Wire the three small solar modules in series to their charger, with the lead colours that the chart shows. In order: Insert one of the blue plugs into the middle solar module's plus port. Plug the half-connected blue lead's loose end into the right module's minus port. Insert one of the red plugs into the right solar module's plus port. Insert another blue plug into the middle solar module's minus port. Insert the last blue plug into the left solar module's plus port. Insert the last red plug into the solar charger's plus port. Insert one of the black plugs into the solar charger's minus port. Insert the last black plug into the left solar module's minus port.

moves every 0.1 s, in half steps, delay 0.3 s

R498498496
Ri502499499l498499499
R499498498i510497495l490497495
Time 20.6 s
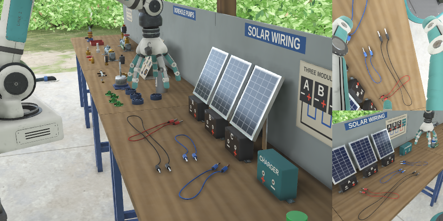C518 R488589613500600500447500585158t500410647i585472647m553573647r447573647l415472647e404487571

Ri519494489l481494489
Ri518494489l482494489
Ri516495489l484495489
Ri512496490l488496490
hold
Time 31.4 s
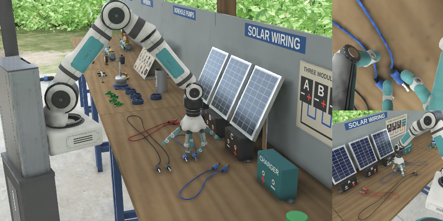C518 R524672654499600507515507401047t500468646i613463629m518526646r481526646l387463629e456535638

R498502501
R498506501
R498508501
R499508498
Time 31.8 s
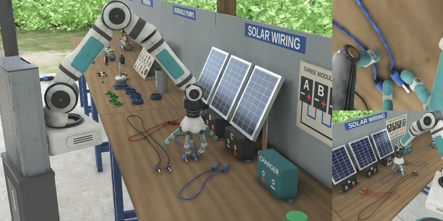C518 R524673653499600507515508401047t500468646i613463629m518526646r481526646l387463629e456535638

R499508498499502498500
R499508498
R497508499500500500500
R497498499
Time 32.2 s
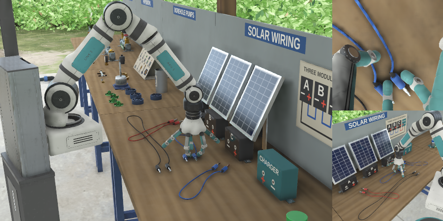C518 R524675654499600507515507401047t500468646i613463629m518526646r481526646l387463629e457536638

hold
hold
hold
hold
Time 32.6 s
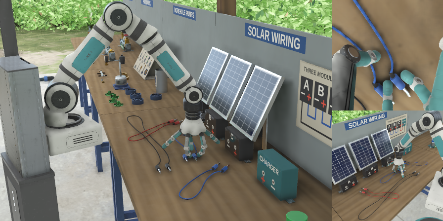C518 R524675654499600507515507401048t500468646i613463629m519526646r481526646l387463629e458536638

hold
Rt500502500m499498500r501498500
R499500498t500506500m497495500r503495500
R499502498t500509500m495493500r505493500
R500504500t500501500m499499500r501499500
Rt500504498i497501502m497496498r503496498l503501502
Rt500507496i494502505m496494497r504494497l506502505
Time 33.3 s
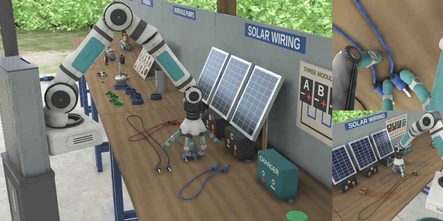C518 R524675654499600507515507401041t500471646i613463629m517523646r483523646l387463629e457536638

Rt500509496i494502505m495493497r505493497l506502505
R497500499t500507498i494502505m496495498r504495498l506502505
Rt500503500i494502505l506502505
R499496498t500496502i494502505m499502501r501502501l506502505
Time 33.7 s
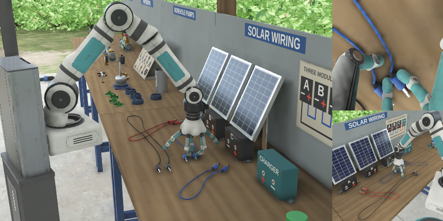C518 R524675654499600507515507401032t500476645i610464631m514519645r486519645l390464631e458536638

R499494498i494502504l506502504
R499488498i494502504l506502504
R497478499t500500501m498500500r502500500
R497462499i497501502l503501502
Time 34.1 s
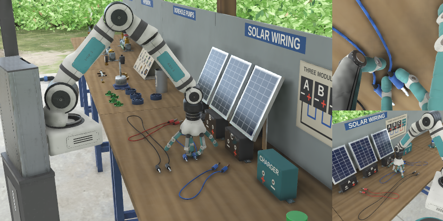C518 R524675654499600507515507401025t500481644i603467638m514516645r486516645l397467638e458536638

R499450498t500501500
R499450498t500501500i499500500l501500500
R499460498
R500474500l499500500
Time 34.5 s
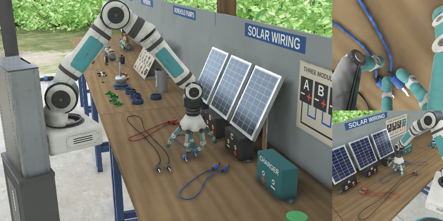C518 R524670654499600507515507401027t500479645i597468641m514517646r486517645l403468641e455534638

Ri501500500
Ri501500500m498499500
hold
R497498499r502499499l499500499
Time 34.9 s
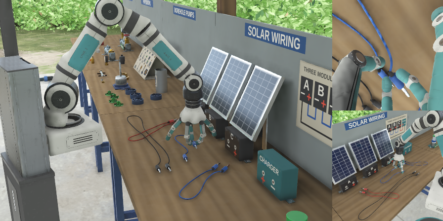C518 R524663654499600507515507401027t500480645i597468641m514517646r486517645l402468641e450531637

Rt500501500m497499499l498499499
Rl499499499
R496498502498496501500m497499499r503499500
R492498511498488501500l498499498
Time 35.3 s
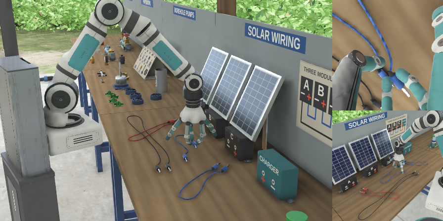C518 R524663654499600507515507401027t500480645i598468641m514517646r486517645l402468641e450531637

R487498523500474500500l499500499
R479498537500460500500l501501500
R471500548499448498500
R466500555499438498500l502501501
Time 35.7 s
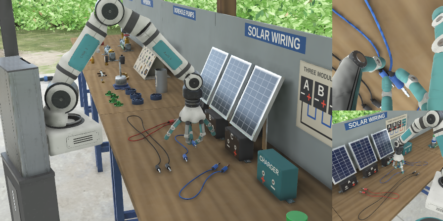C518 R523663655498600506521506402025t500481645i598468641m514517646r486517646l400467639e450531638

R466498558497434499500
R467498557497434499500
R469498556500434500500
R470498553500434500500
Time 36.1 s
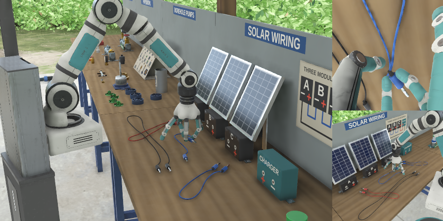C518 R517663666497600504558505419025t500481645i598468641m514517646r486516646l402468640e448530642

R470498553499434498500
R472498552501434497500
R477500554502434499500
R486504553500434500500
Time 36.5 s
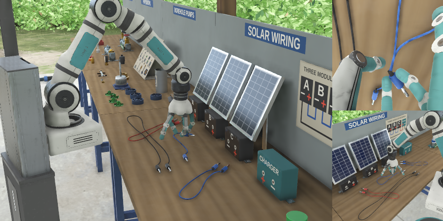C518 R510663678496600501590504456025t500481645i598468641m514517646r486516646l402468640e445529647

R502508554499440498500
R522514548501454497500
R533516539502466499500
R533516527502478499500
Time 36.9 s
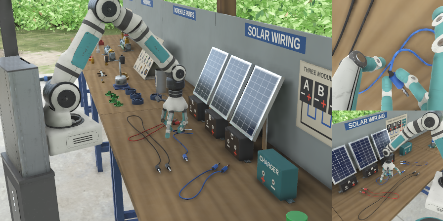C518 R506663690497600499600503503025t500481645i598468641m514517646r486516646l402468640e444530652

R523510517502488499500
R510504506
hold
R498498496500500500500
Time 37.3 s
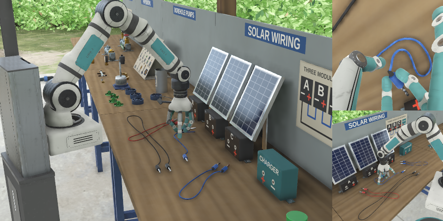C518 R513667698498600499597502526025t500481645i598468641m514517646r486516646l402468640e449535658

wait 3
R501498497
hold
R501498497
hold
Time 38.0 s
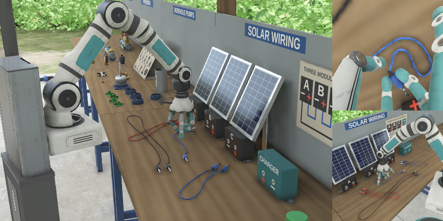C518 R514667698498600499596502527025t500481645i598468641m514517646r486516646l402468640e450536659

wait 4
R512498493
R527498492502498499500
R544498492
R553498493501498497500
R554498498
